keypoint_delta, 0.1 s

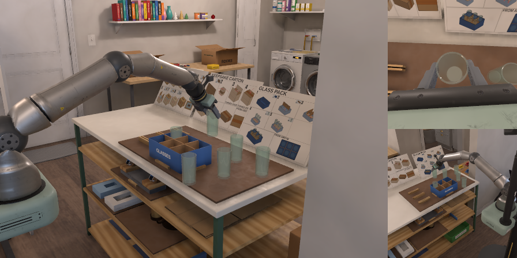R 79 428 1488, 45 76 46, 71 0 -70, 53. Base. Camera 614, 0 32 95, 100 1 0

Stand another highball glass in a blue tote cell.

R467476477502501495490501510 B500500500
